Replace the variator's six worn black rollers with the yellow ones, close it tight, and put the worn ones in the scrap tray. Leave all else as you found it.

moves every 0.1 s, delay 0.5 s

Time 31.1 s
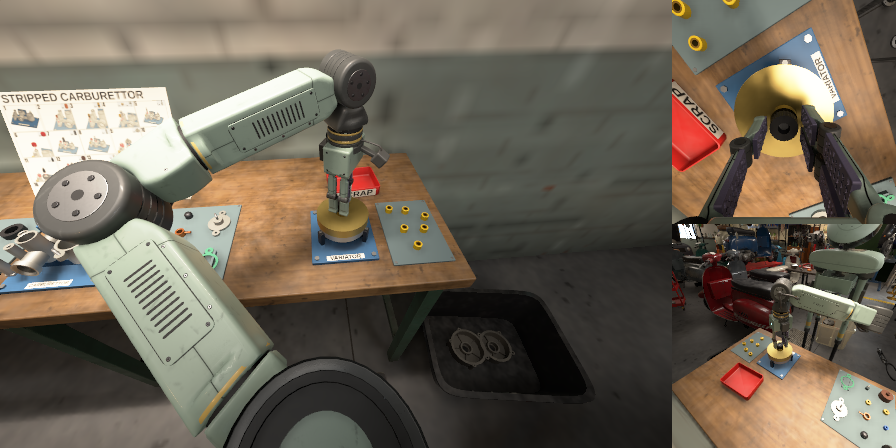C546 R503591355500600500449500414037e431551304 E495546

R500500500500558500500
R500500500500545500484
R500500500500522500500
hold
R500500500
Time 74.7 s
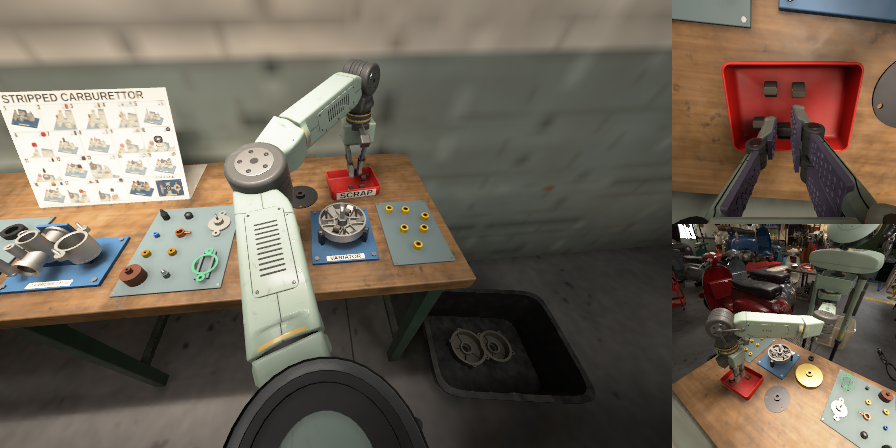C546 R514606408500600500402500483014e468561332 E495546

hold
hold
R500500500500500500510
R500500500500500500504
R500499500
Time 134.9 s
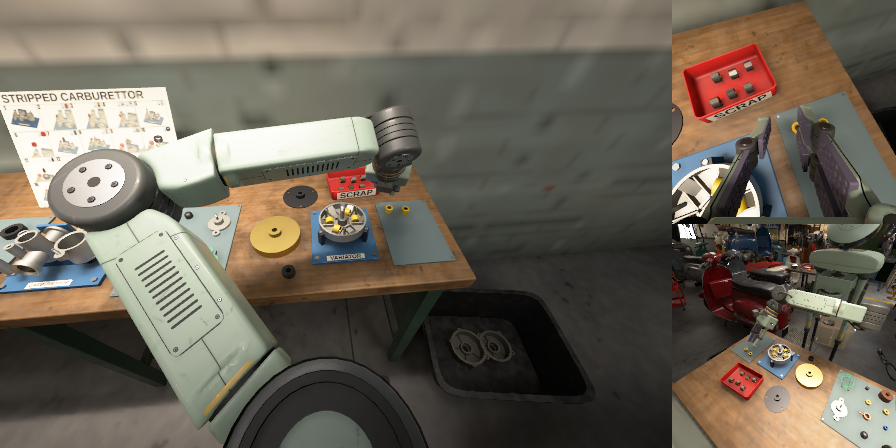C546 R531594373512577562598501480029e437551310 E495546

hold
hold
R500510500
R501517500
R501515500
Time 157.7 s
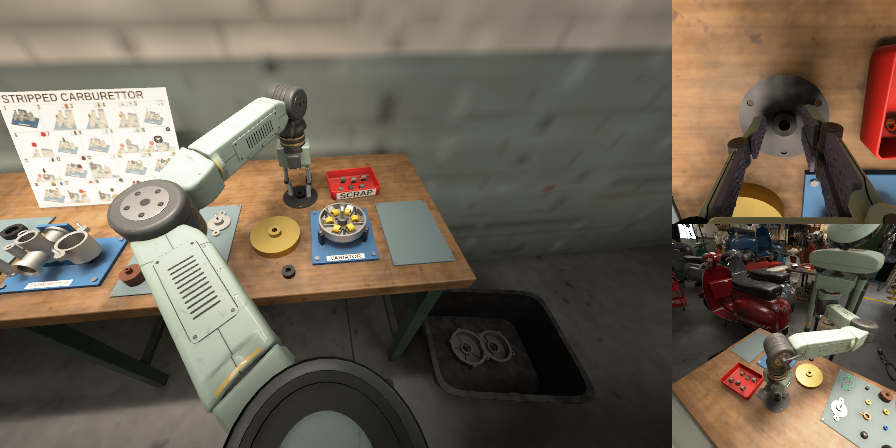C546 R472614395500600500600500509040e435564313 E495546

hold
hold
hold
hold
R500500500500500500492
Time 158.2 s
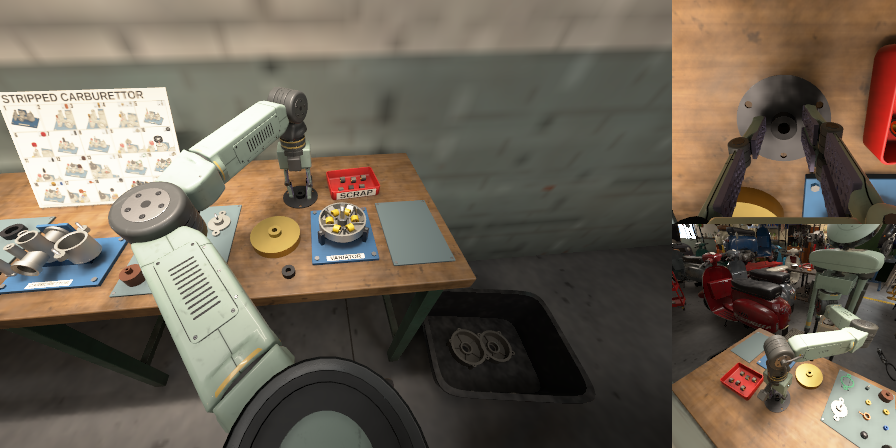C546 R472615395500600500600500509037e435565313 E495546

hold
R500498500
R501486500
R501471499
R504457495
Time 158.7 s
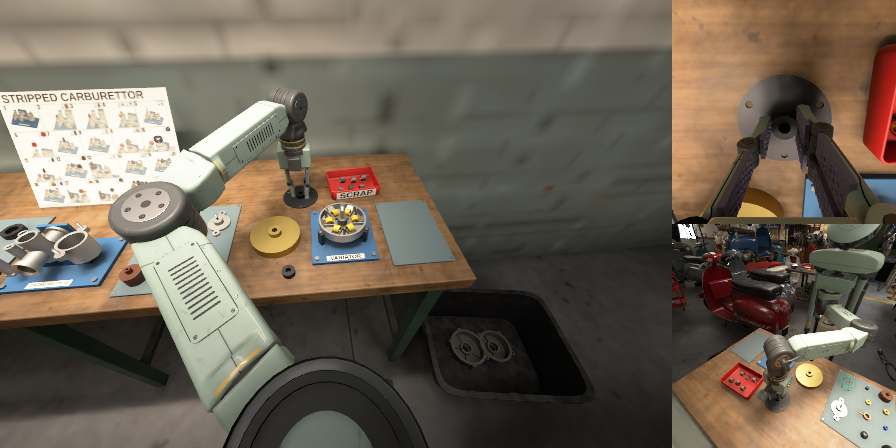C546 R472615395500600500600500509026e435565313 E495546

R508450490
R514452483
R519457476
R526468468
R531479462500500500500
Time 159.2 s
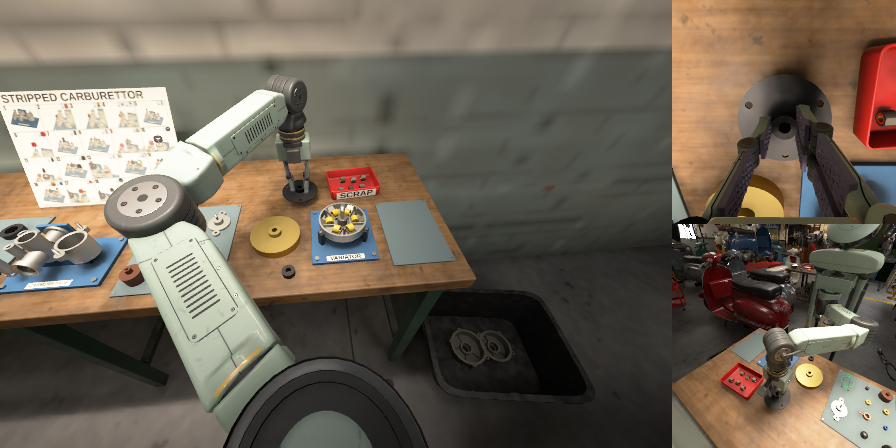C546 R472607394500600500600500509026e436562313 E495546

R533490459
R533497457
R534500457e495499494
R532502459
R525508469
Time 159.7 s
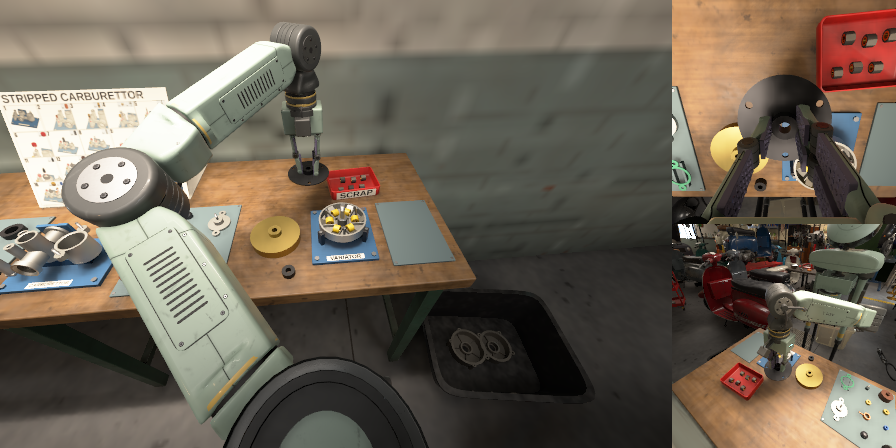C546 R483585381500600501600500509026e436550309 E495546

R515512481
R507509492
R502503498
hold
hold
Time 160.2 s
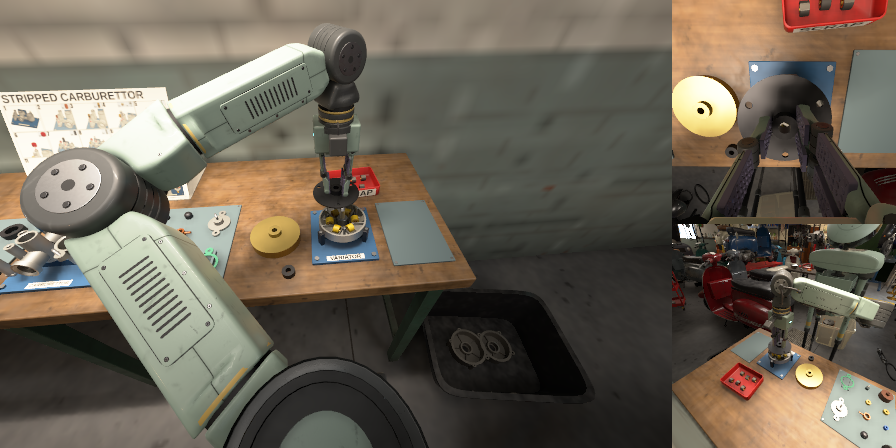C546 R500584359499600501600501508026e432547304 E495546

R499501500500501500500
R499501500500503500500
R499502500
R500504500
R500505500
R500505500
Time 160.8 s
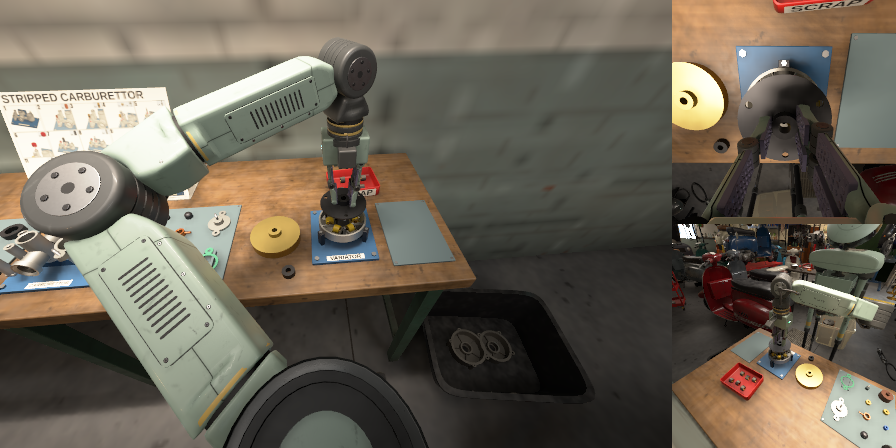C546 R503587355500600500600500508026e432547303 E495546

hold
hold
R500499500
hold
R500501500
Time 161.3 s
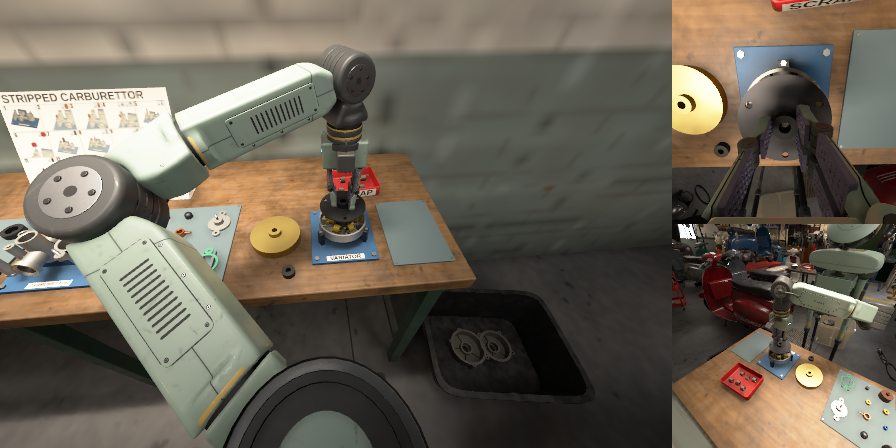C546 R502590355500600500600500506026e431549303 E495546

R500512500
R500523500
R500520500
R500509499
R500503499
R500503500
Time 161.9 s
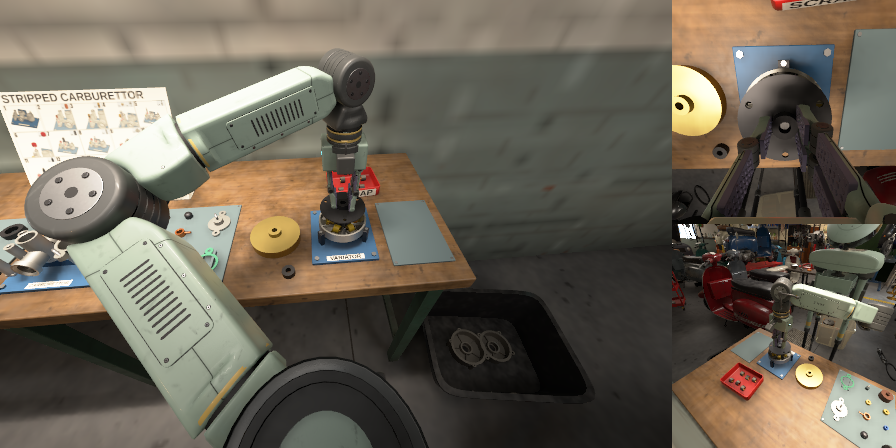C546 R503591356500600500600500506026e431549304 E495546

hold
hold
R500501500500500500510
hold
hold
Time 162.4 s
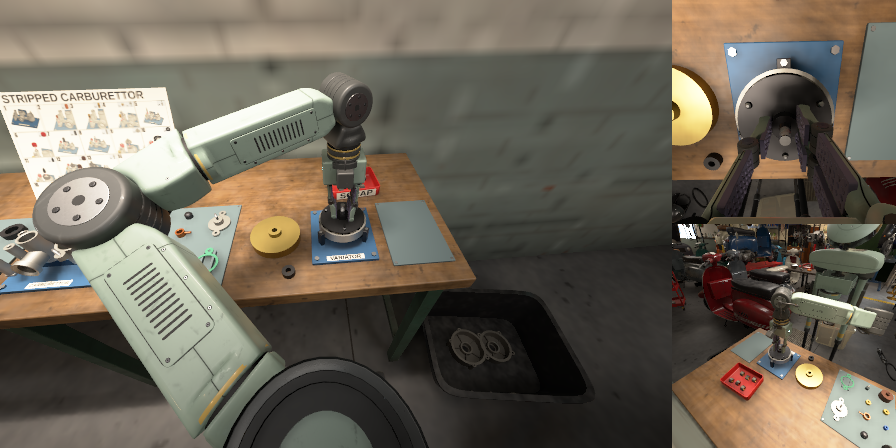C546 R502599355500600500600500506026e430553304 E495546

hold
R500492500
R500479500
R499465500
R496456500500499500500
R483463498500496500510
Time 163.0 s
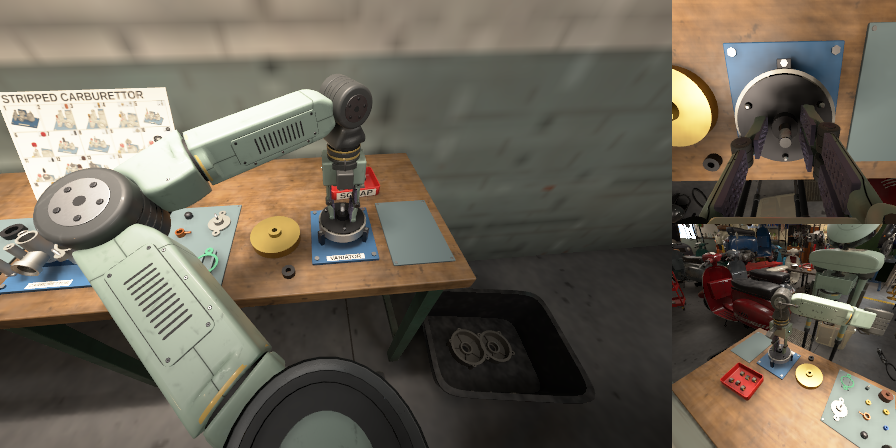C546 R502599355500600500600500506036e430553304 E495546

R463480497500493500500
R449498496499489500500e477507472
R445507495499487500500e475511469
R447513495500486501500e477512469
R449521496500485501500e481505466
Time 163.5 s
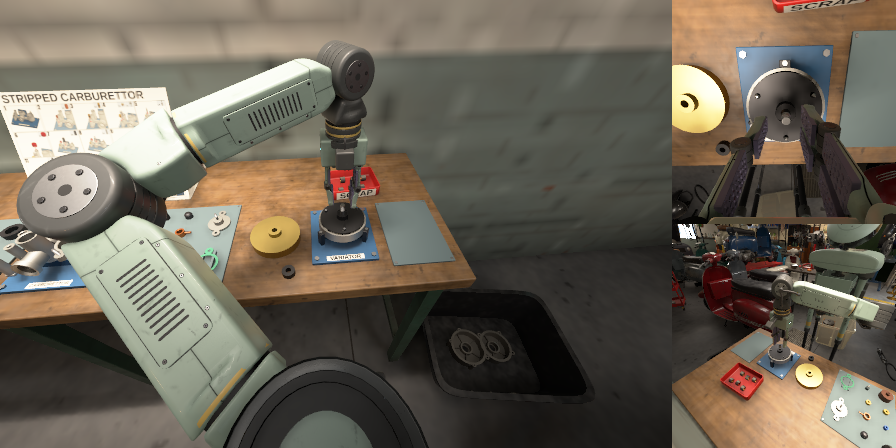C546 R502585355500600500600500507036e431546303 E495546

R456531497500485500500e486499467
R465540497500486500500e487507474
R478541498500489501500
R489537499500492501500
R496526499
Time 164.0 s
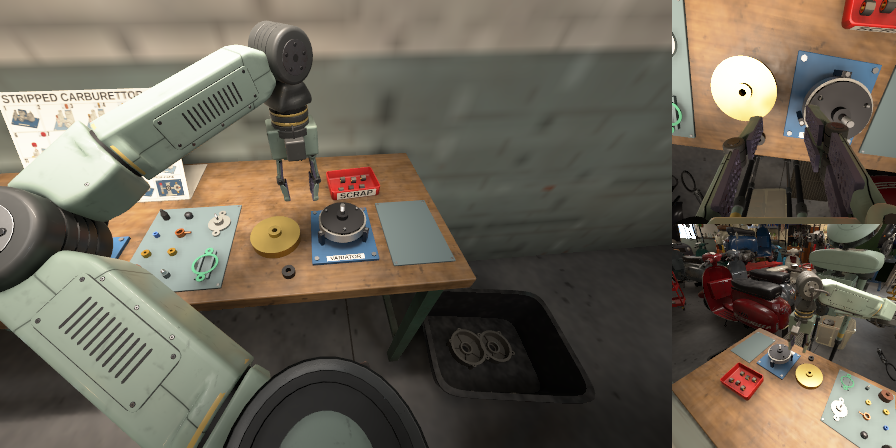C546 R477583353500600500596500526046e420549288 E495546

R499511500500499500500
R500502500500499500500
hold
hold
R501506500
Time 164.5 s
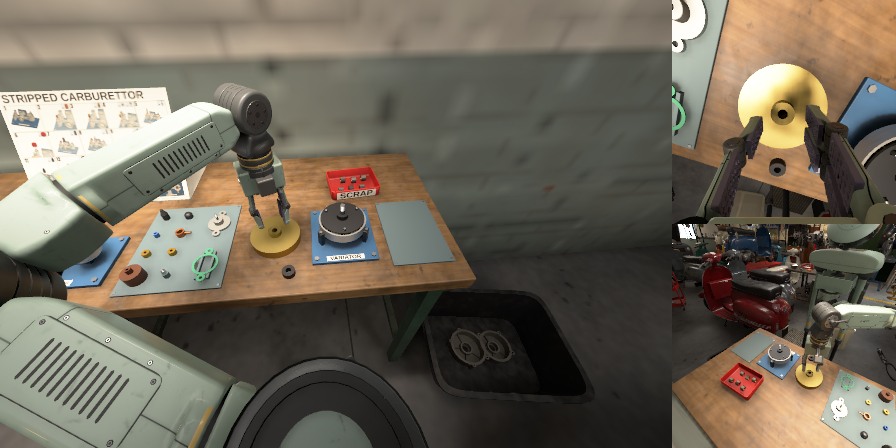C546 R461603352500600500588500548046e414554276 E495546

R501512500
R500512500
R500507500500500500477
hold
hold
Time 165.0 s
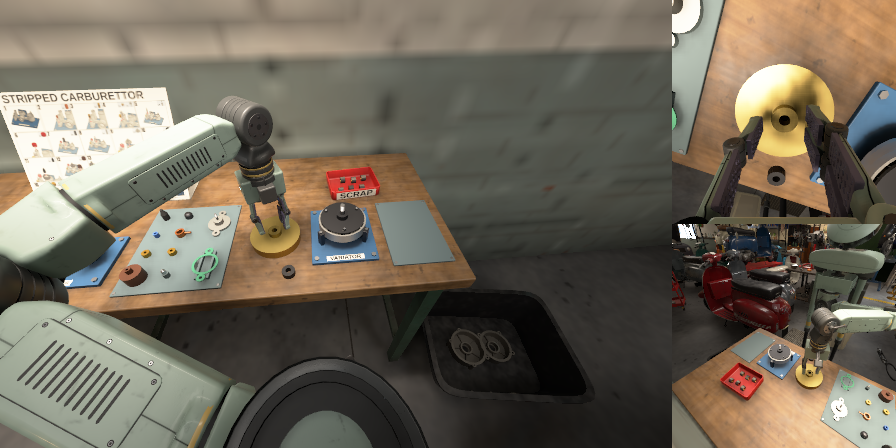C546 R460606352500600500587500549046e413555276 E495546

hold
hold
hold
hold
R500500500500500500491
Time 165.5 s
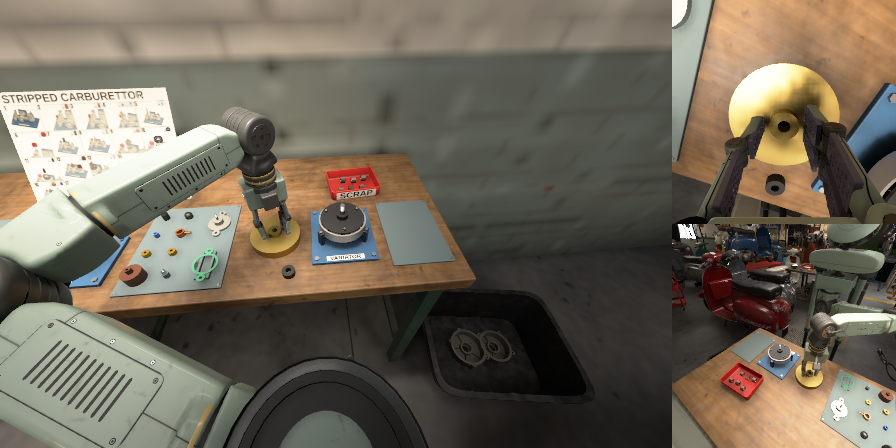C546 R461610352500600500587500549040e413557276 E495546

R500497500
R501484500500499500500
R502469501500496500500
R507455501500493500500
R514448501500490500500
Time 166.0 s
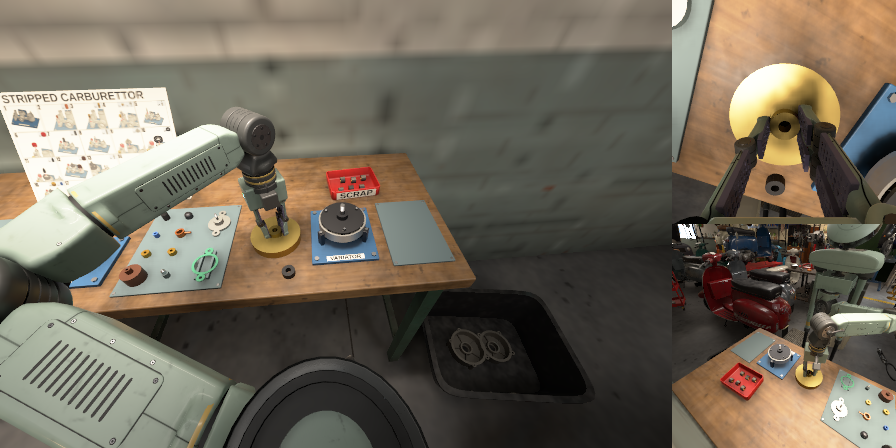C546 R461610352500600500587500549030e413557276 E495546

R527451502500489500500
R539462503500488500500
R549476505500487501500e522478525
R555490505500487500500e520496534
R558499505500488500500e521500536
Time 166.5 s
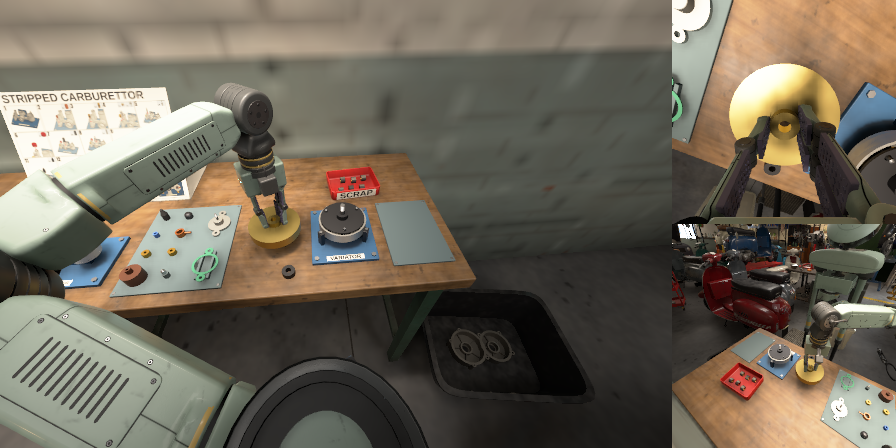C546 R462598353500600500584500554030e415550277 E495546

R554506505500490499500e521504535
R540515503500492499500e513513529
R524522502500495499500e505515519
R510515501e501508508
R502504500501499500500e499503501
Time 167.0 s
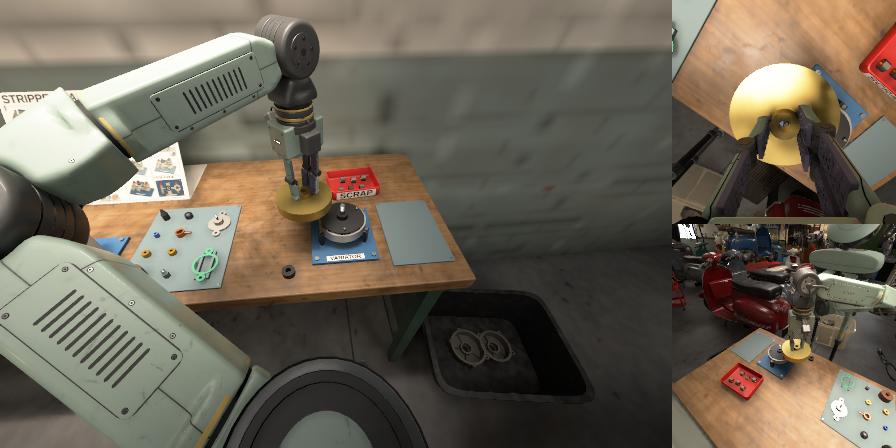C546 R484580354499600500569501572030e426538288 E495546

Re499501499
hold
hold
R499500499
R499501499
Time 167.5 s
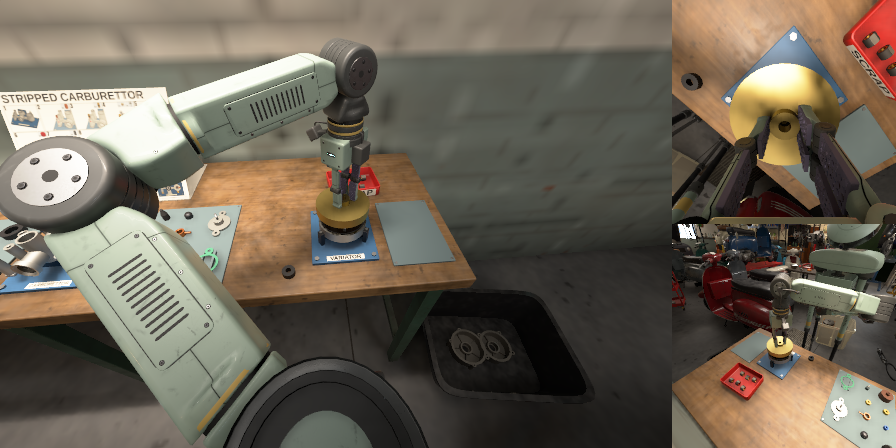C546 R503588355500600499559501580030e433542301 E495546

R500503499
R500504500
R500505500
R500505500
R499503500
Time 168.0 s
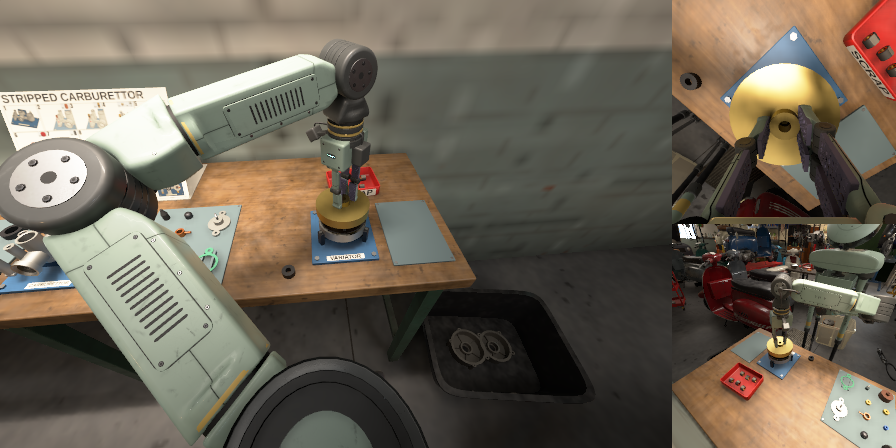C546 R503588355500600500559500581030e432542301 E495546

R499501500
hold
hold
R500505500
R500511500
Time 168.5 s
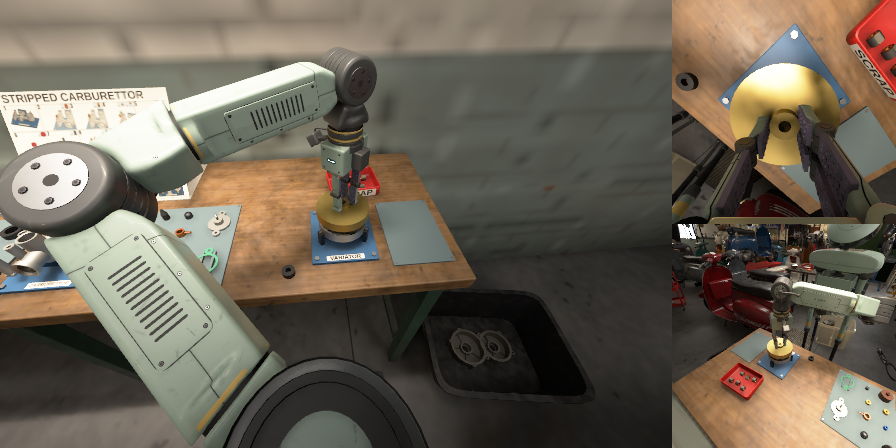C546 R503590355500600500559500581030e432543301 E495546

R500510500
R500506500
R500504500
R500503500
hold
hold
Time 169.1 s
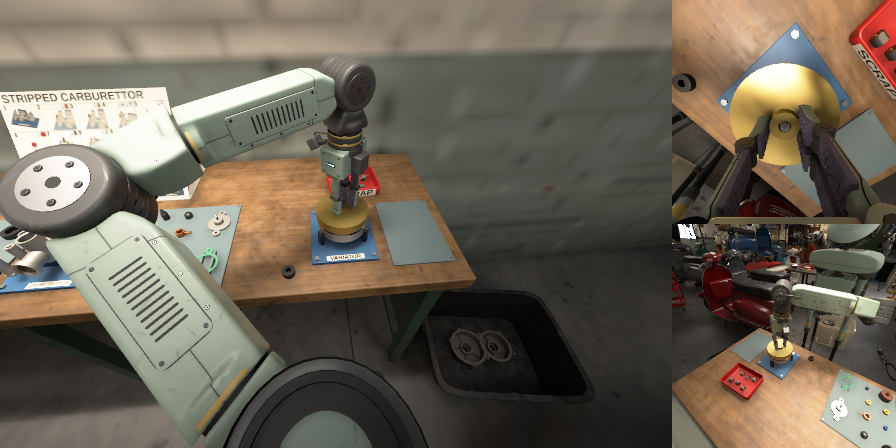C546 R503593355500600500559500581030e431545301 E495546

R500501500500500500512
hold
hold
hold
hold
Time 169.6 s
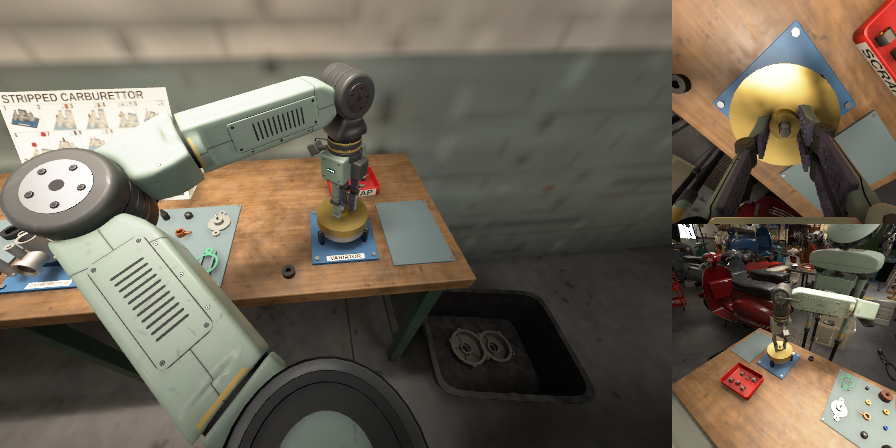C546 R503595355500600500559500581030e431545301 E495546

hold
R500491500
R500475500
R493468492500498500503
R480472479500495500500
R466484469500492500500
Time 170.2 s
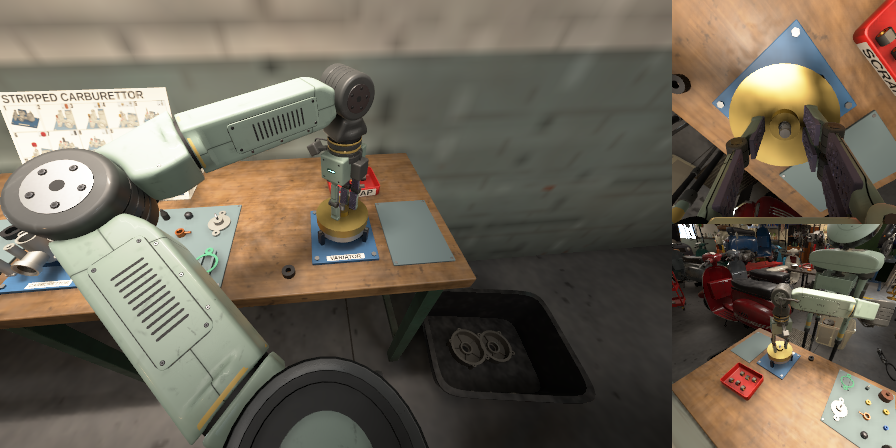C546 R503595355500600500559500581042e431546301 E495546

R459498462499489500500e470505453
R458512460499486500500e469513449
R460523461499485500500
R465534466499485500500
R471546473499486500500
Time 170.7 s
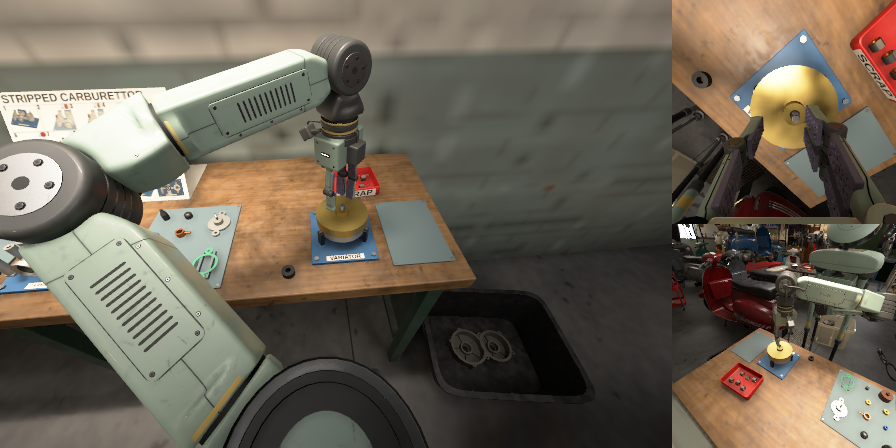C546 R498584351500600501556500583045e429540295 E495546

R482548482499488500500
R491542491499491500500
R497528497500495500500
R499513499e498508500
hold
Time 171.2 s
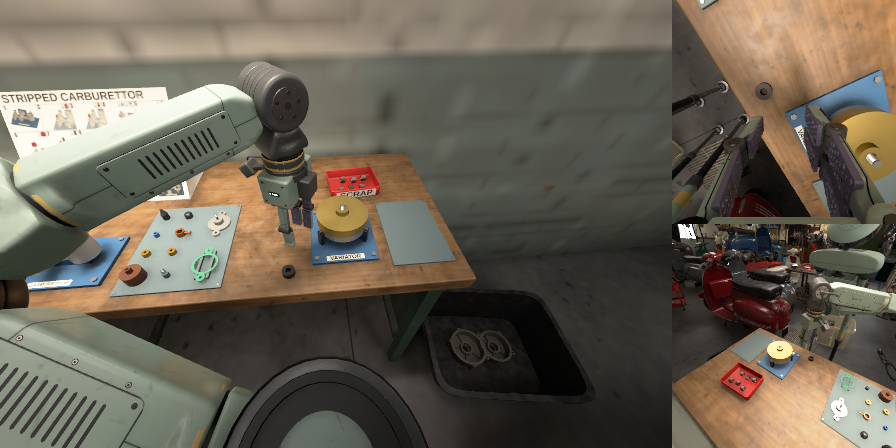C546 R477592331500600501534499594045e414547268 E495546

hold
hold
R500508500
R500515500
R500513500
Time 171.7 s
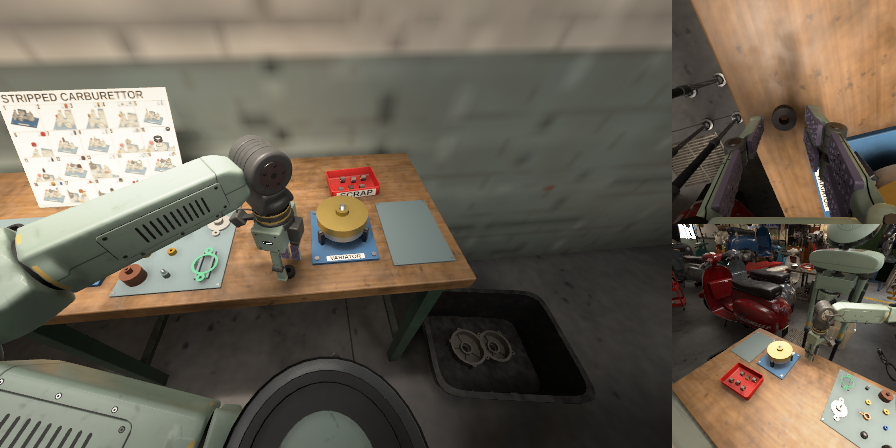C546 R472611326500600500520500598045e409555260 E495546

R500507500500500500476
hold
R500501501
hold
R500500500
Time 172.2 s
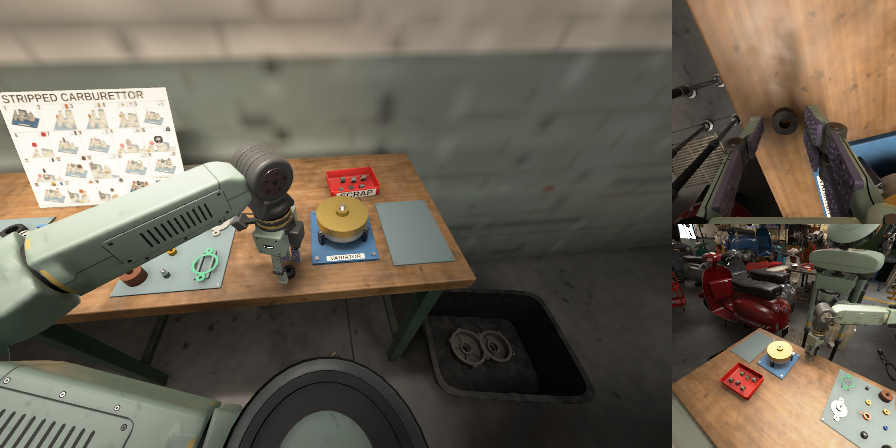C546 R471614326500600500520500598045e409557261 E495546

hold
hold
R500500500500500500490
R500497500
R500484500500498500500
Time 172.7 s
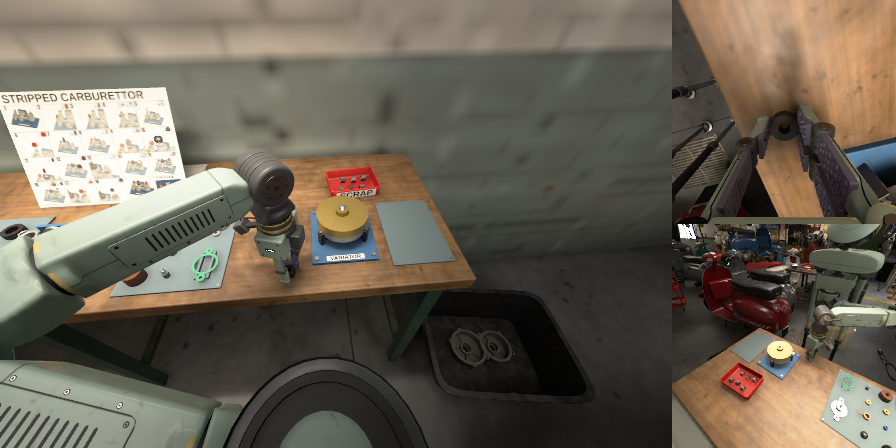C546 R471616326500600500520500598029e409557261 E495546

R501468502500496500500
R505455505500493500500
R510448509499490500500
R519449517499488500500e517467524
R527457525500487500500e522469534
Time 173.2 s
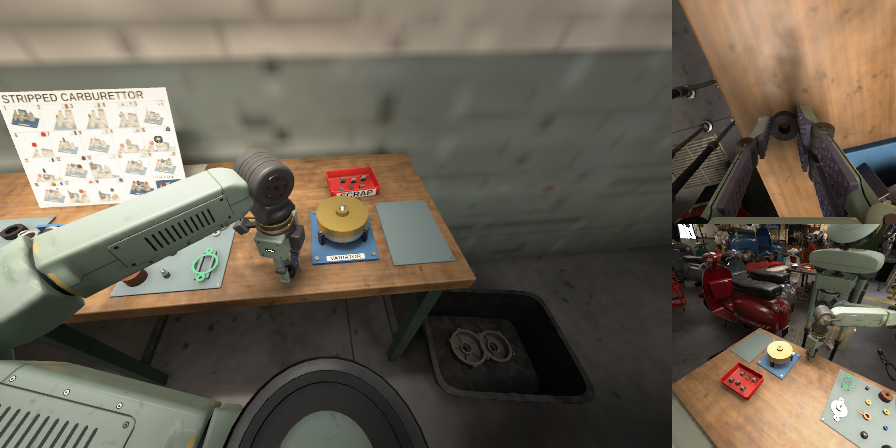C546 R472615326500600500520500598028e409557261 E495546

R536472534500487500500e523482549
R542486540500487500500e526491557
R543496541500488500500e530490552
R542500540501489500500e530496549
R531509530502492500500e520511540
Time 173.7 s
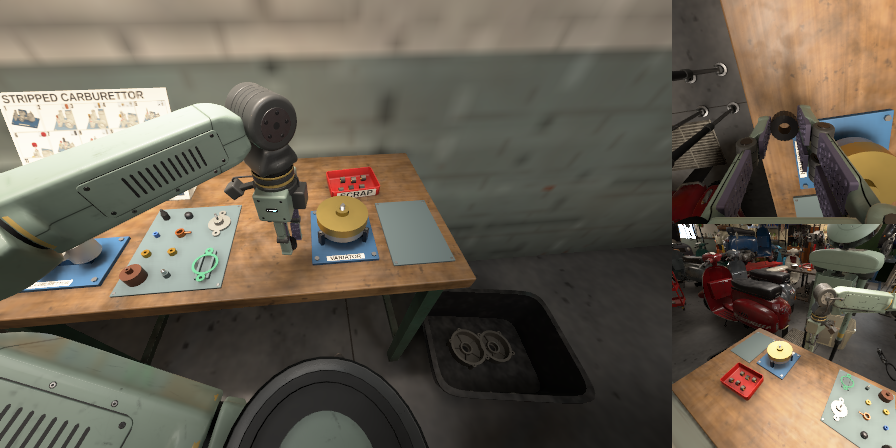C546 R476592331500600500505500600028e414543266 E495546

R519517518501496500500e510514525
R509513508501498499500e504509512
hold
R500501500
R499501500500500500500
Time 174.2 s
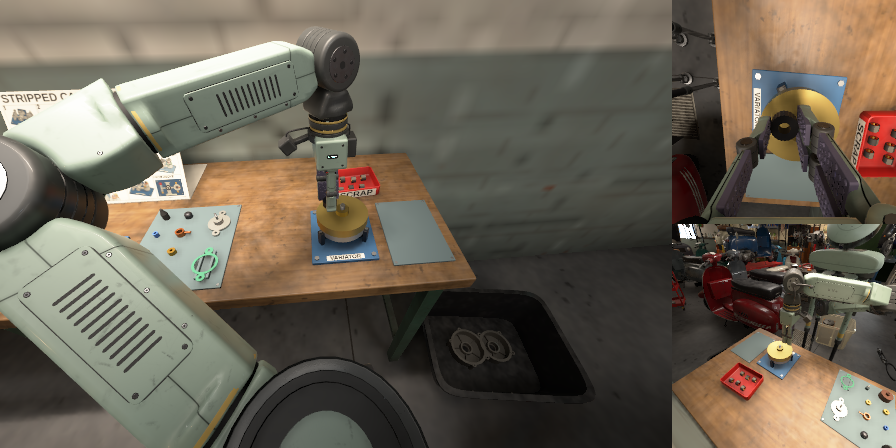C546 R498583351500600499482501598028e430536293 E495546

hold
R500500500
hold
R500501500
R500503500
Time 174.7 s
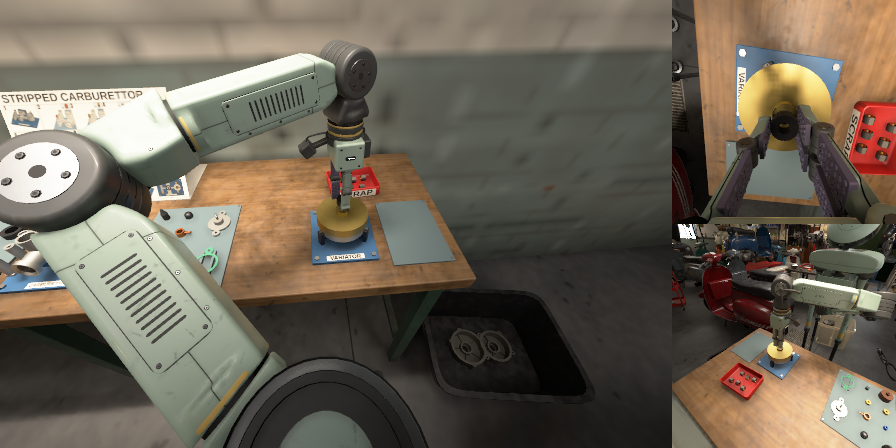C546 R503588355500600500478500598028e433540300 E495546

R500505500
R500505501
R500505501
R500504500500513500500
R500503501500536500500
R500503501500552500500
R500503501500558500500e497525511
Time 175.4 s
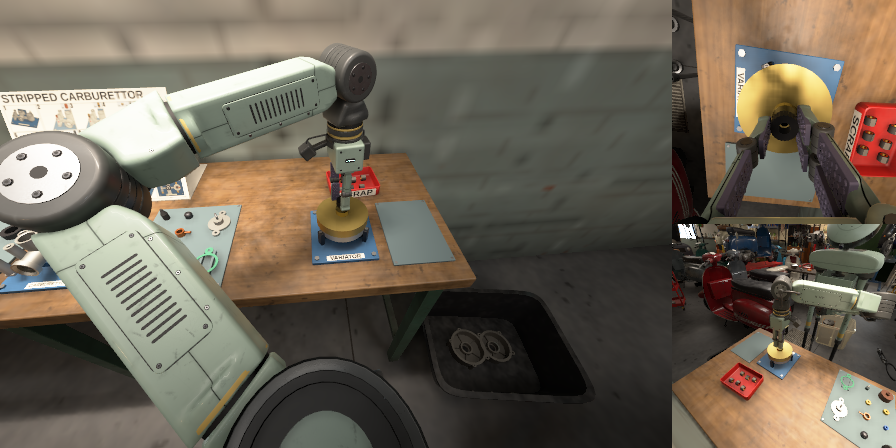C546 R503589355500600500478500598028e432540300 E495546

R501503501500558500500
R501503500500559500500e499508503
R501503500500558500500e500500500
R500503500500559500500e500499499
R500503500499559500500e500502501
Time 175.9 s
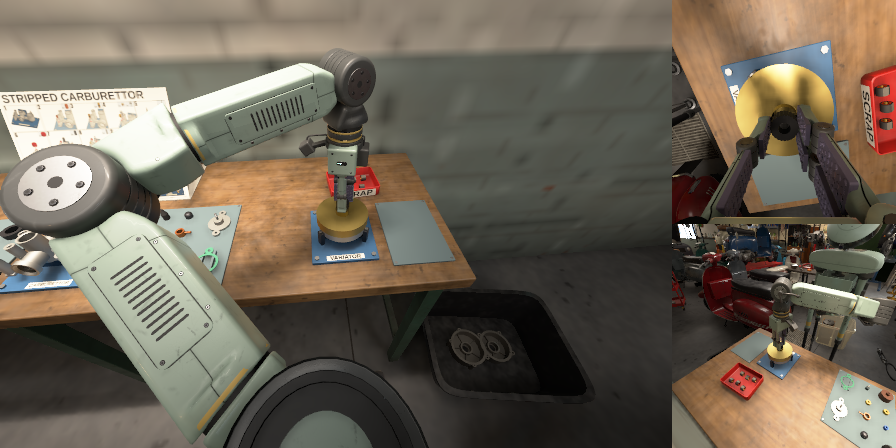C546 R503591355500600500524500597028e432546302 E495546

R501503500499559500500e500500500
R501503500500558500500e500502501
R501503500500559500500e500500500
R500503500499558500500e500502501
R500503500500559500500e500500500
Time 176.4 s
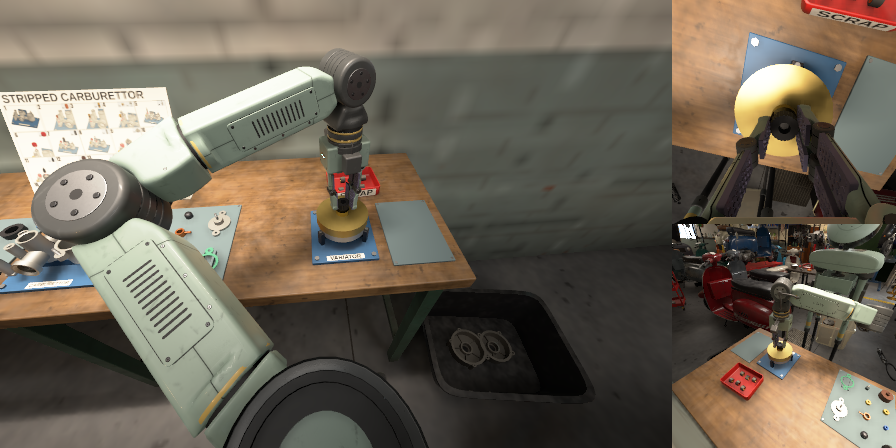C546 R503590355500600500597500524028e431550304 E495546

R500502500500558500500e500502501
R500502500499558500500e500499500
R500502500500558500500
R500502500500558500500e500502501
R500502500500558501500e500502501
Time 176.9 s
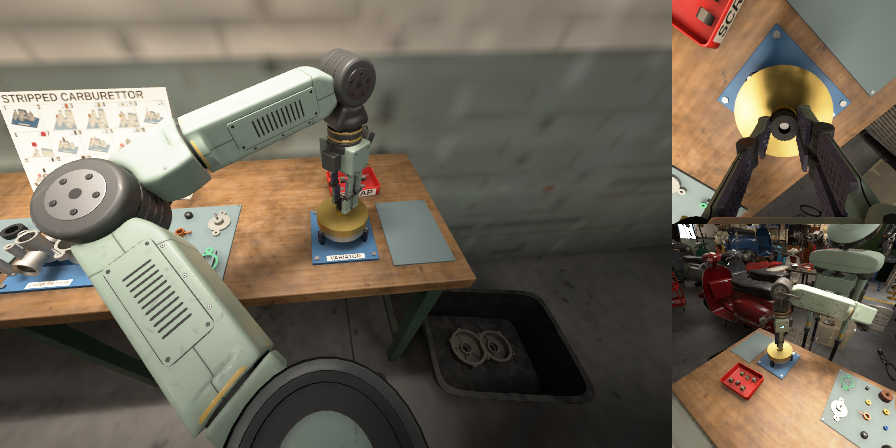C546 R503591356500600500566500425028e431550304 E495546

R500502500500558500500e500498499
R500502500499559500500e500501500
R500502500500558500500e500498499
R500502500500558500500e500502501
R500502500500558500500e500498499
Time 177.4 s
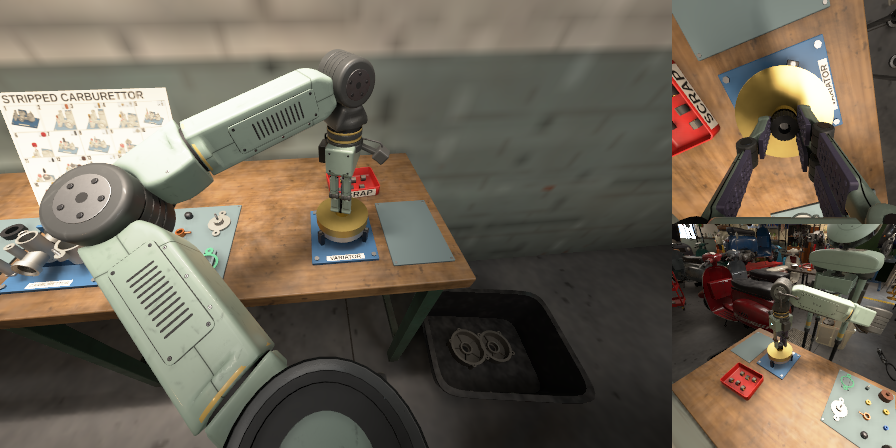C546 R503591355500600500464500407028e431551305 E495546

R500501500500558500500e500502501
R500501500500558500500
R500501501500544500500
R500501501500523500500
hold
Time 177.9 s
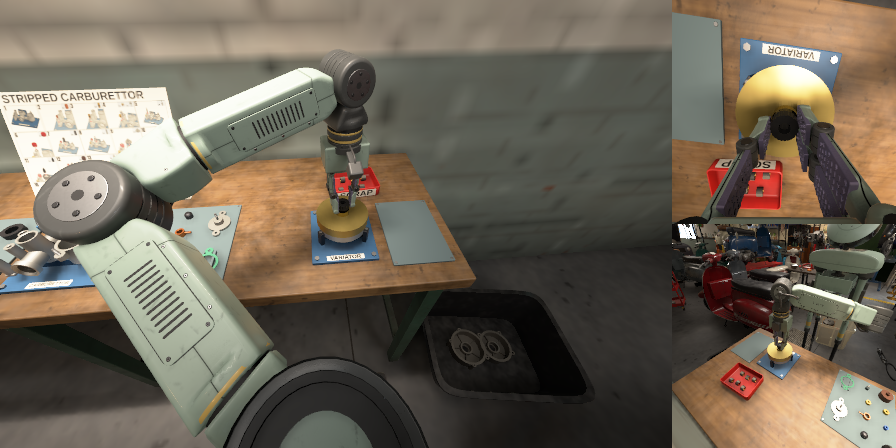C546 R503591355500600500401500490028e431551305 E495546

hold
R500501501500499500510
R500501501500499500509
hold
hold
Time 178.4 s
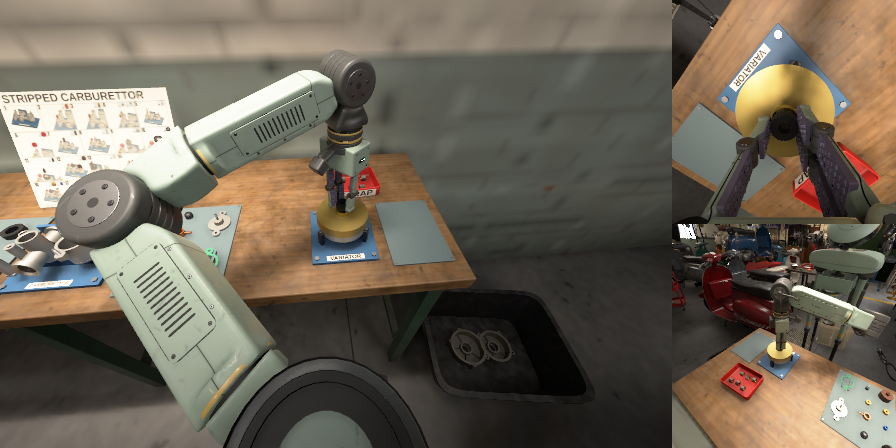C546 R503591355500600500426500568028e431555307 E495546

R500500499500496500500
R500499500500476500500
R500499500500453500500
R500499500500443500500e500477489
R500500500500441500500
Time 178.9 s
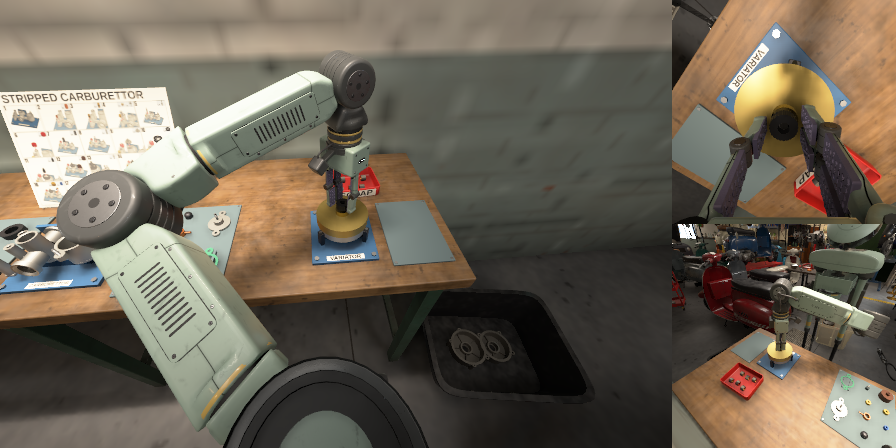C546 R503591356500600500426500568037e431556307 E495546

R500499500500442500500
R500499500500441500500e502486493
R500500500500441500500e501492496
R500500500500442500500e500498499
R500500500500442500500e500497498
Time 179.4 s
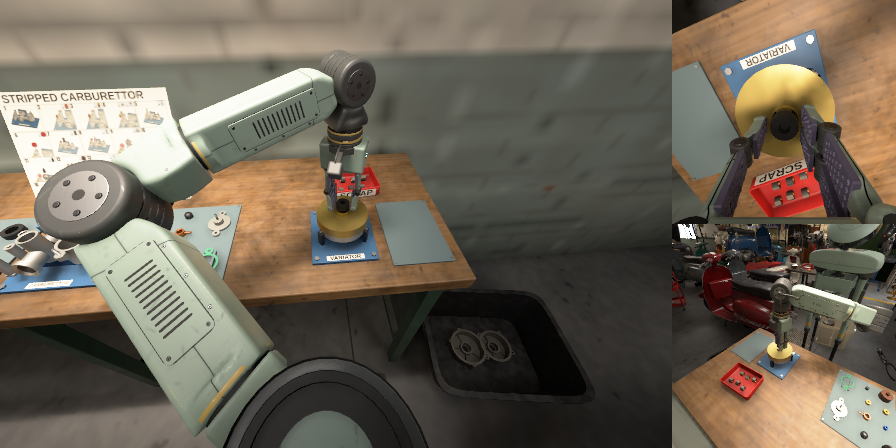C546 R503591355500600500401500515037e431549304 E495546

R500500500500442500500e499502500
R500500500500442500500e500500500
R500500500500441500500e500500500
R500500500500441501500e499501500
R500500500500442501500e499501500
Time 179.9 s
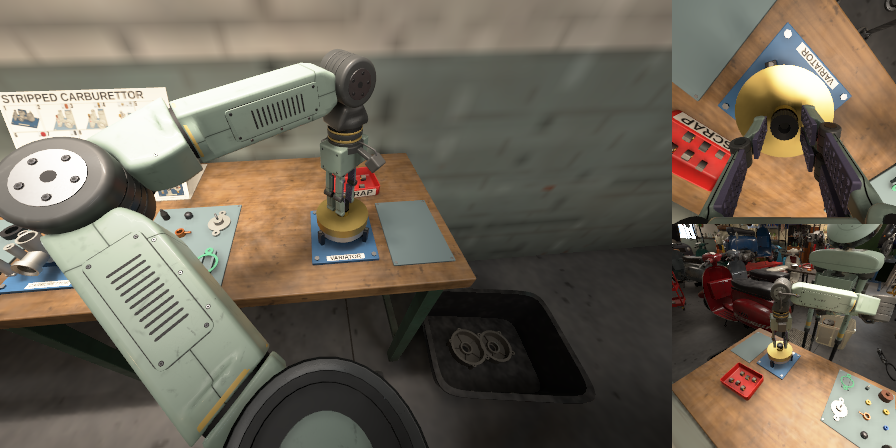C546 R503591355500600500443500418037e432542301 E495546

R500500500501440500500e499503501
R500500500501442500500e500499499
R500500500500442500500e500501500
R500500500500442500500e500500500
R500500500500442500500e500500500
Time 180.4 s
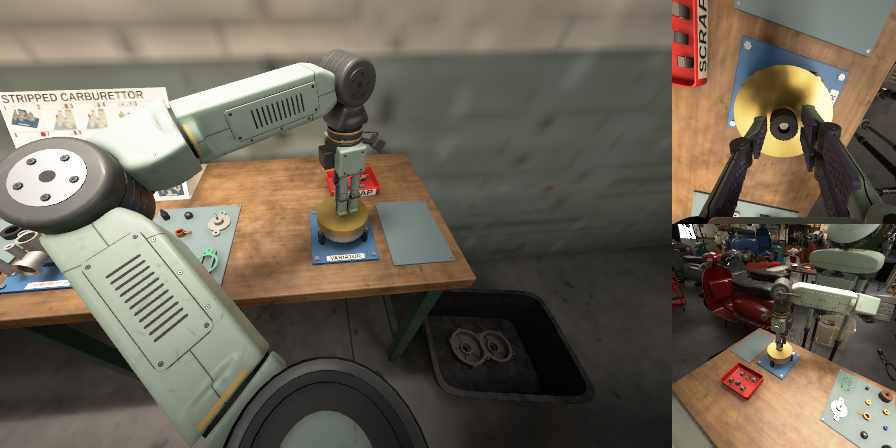C546 R503591355500600500547500412037e432542301 E495546

R500500500500440500500e500502501
R500500500500442500500e500499500
R500500500500442500500e500498499
R500500500500441500500e501497499
R500500500500440500500e500501500
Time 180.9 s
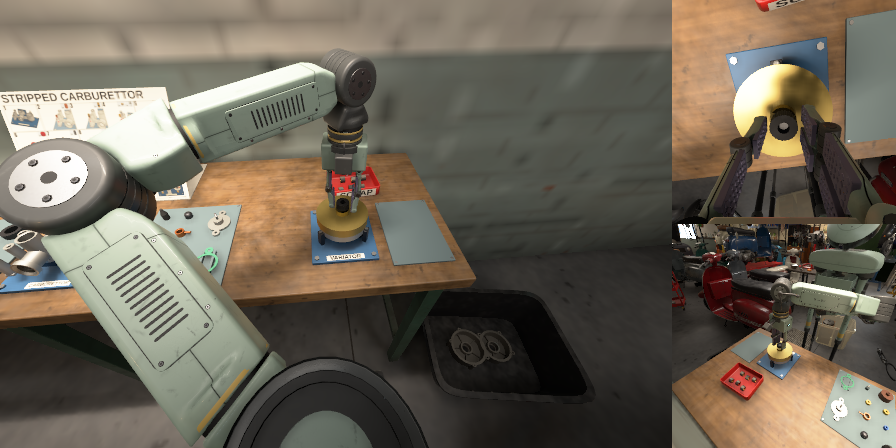C546 R503591355500600500600500504037e432542301 E495546

R500500500500441500500e501496498
R500500500500446500484
R500500500500466500500
R500500500500488500500
hold
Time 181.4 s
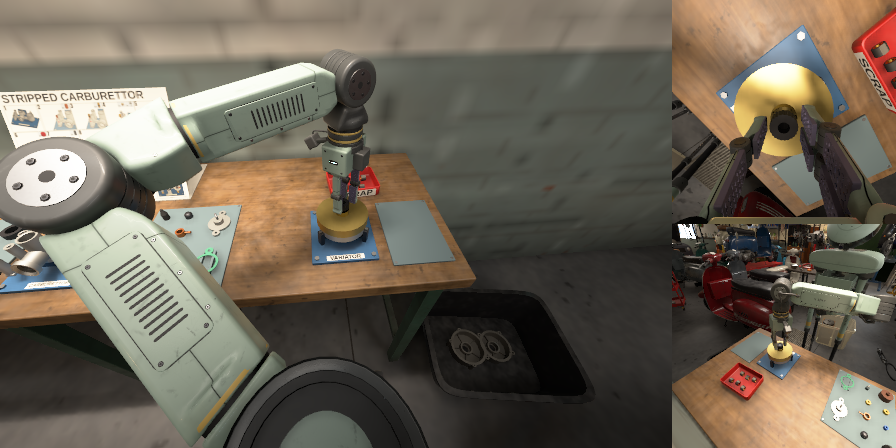C546 R503591355500600500540500592037e432542300 E495546

hold
hold
hold
R500500500500500500490
R500500500500504500500
